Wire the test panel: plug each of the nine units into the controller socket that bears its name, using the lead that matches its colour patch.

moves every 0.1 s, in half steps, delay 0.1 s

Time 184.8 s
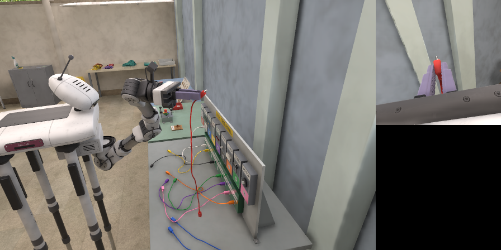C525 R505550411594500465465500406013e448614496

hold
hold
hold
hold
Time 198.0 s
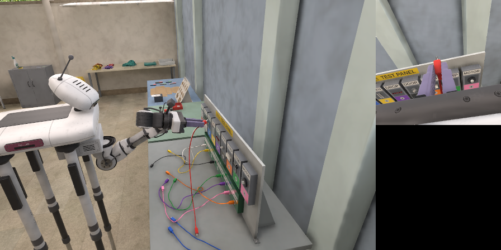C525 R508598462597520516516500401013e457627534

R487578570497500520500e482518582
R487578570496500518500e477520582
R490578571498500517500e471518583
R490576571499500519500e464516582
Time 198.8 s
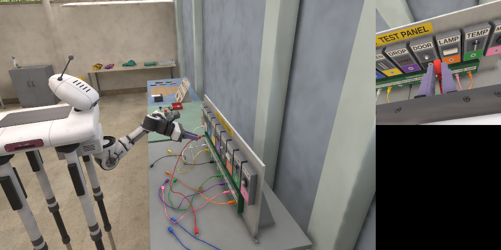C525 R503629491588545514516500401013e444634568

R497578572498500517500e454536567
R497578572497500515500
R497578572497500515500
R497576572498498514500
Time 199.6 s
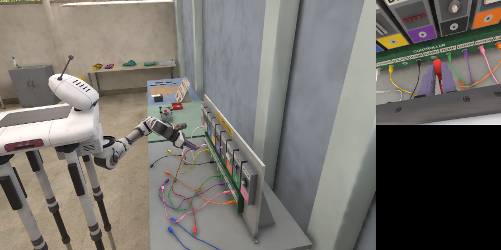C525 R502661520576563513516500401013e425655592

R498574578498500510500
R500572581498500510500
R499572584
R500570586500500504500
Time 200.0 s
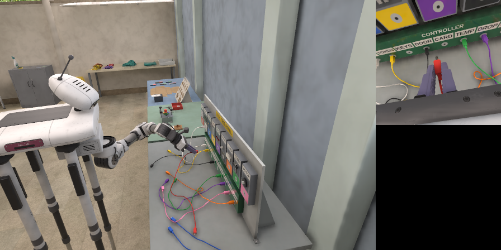C525 R501676536571569512516500401013e412668600

R501568588
R504566586
R515564580
R529560568
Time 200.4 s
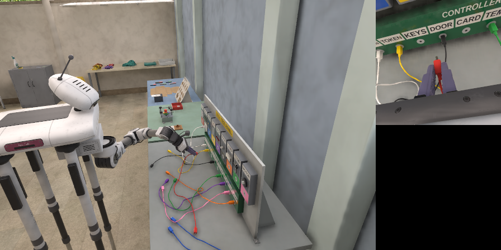C525 R501690554570571512516500401013e396680604

R546552553
R555544537
R554534521
R545522513
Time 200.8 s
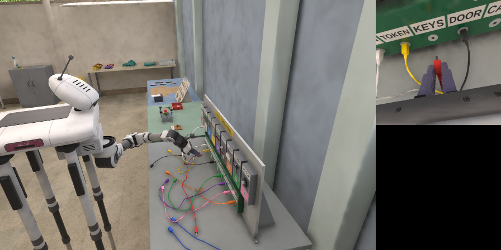C525 R509701565570571511516500401013e394687603

R527512504500500500500
hold
hold
hold
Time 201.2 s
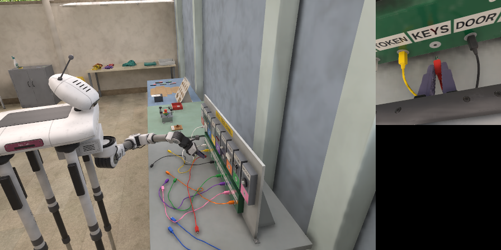C525 R516705567570571512516500401013e398688602

hold
hold
hold
hold
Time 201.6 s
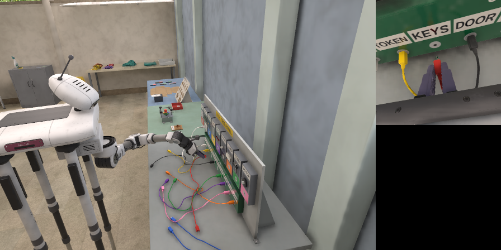C525 R515705567570571512516500401013e398688602

hold
R513498502
R525498505
R531500507500502500500
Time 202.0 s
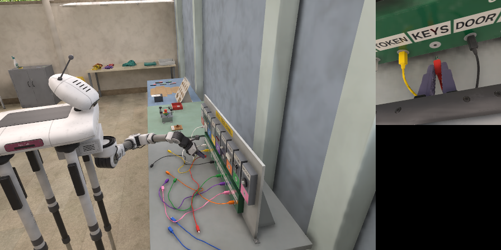C525 R516704567570571512516500401013e398688602

R527500504
R527500504
R527500504
R527500508
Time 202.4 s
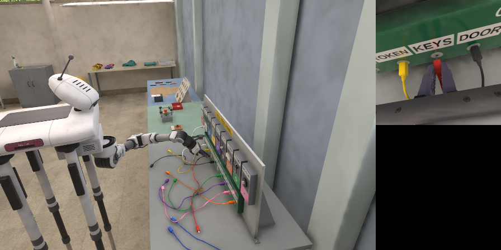C525 R522704568570571511515500401013e403687601

R529502508
R522502507501498497500
hold
hold
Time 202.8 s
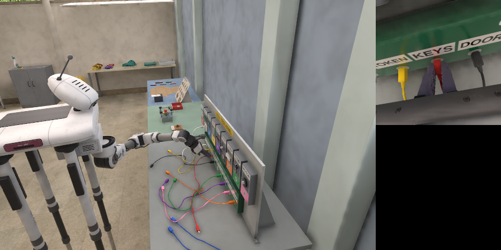C525 R524704568569572511515500401013e406686600

R509500504
R499500503
R496500502
hold
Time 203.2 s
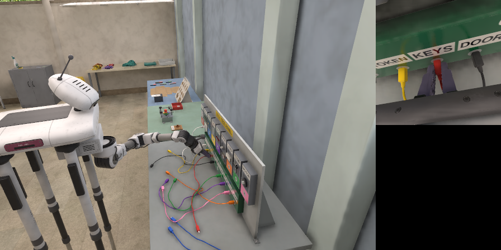C525 R524704568569571511515500401013e405686600

hold
R498500501500500500517
hold
hold
hold
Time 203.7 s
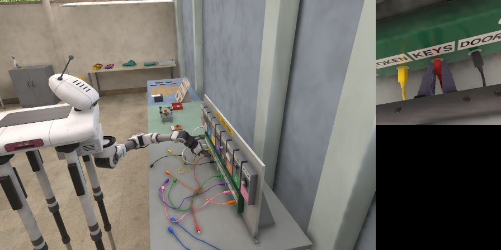C525 R524704568570570511515500401013e404687601

hold
hold
R497496499
R482482496500502500500
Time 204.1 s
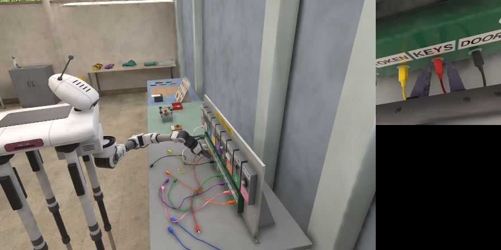C525 R524704568570570511516500401030e404687601

R466468486500506500504
R455458456500512500500
R452460421500518500509
R460476388500524500500
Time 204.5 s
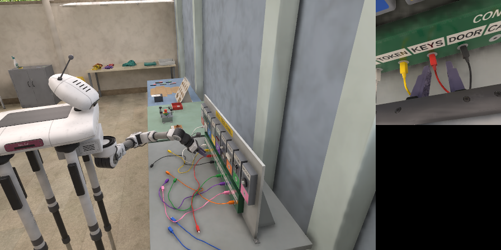C525 R517698562571570507510500400036e401685602

R472490368500532500500
R480500357500542500500
R480502353499550503503
R480502353498554501500
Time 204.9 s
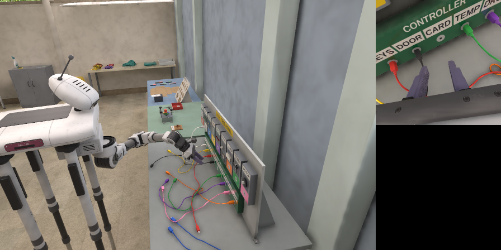C525 R511696536571570490485500401042e406684601

R480500353500558500500
R479502351500562500500
R479500351500562500500
R478500354498562501500
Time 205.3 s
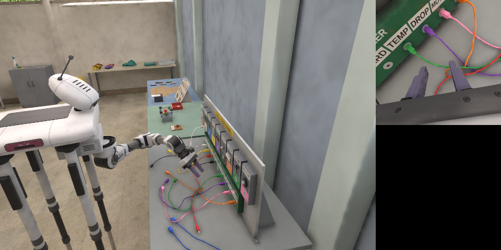C525 R507696505560571463447501415042e417684596

R479500355498560501500
R479502355500558500500
R479502355500554500500
R478502358500548500500
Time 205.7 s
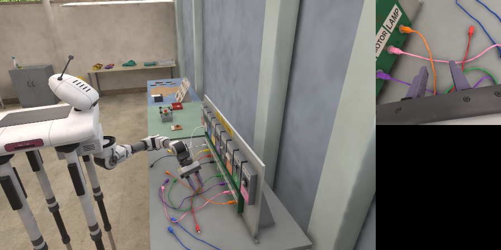C525 R503696476539571442417500444042e434683586

R478502363498542501500
R481512372500534500500
R484524391500524500500
R491534426499516498500
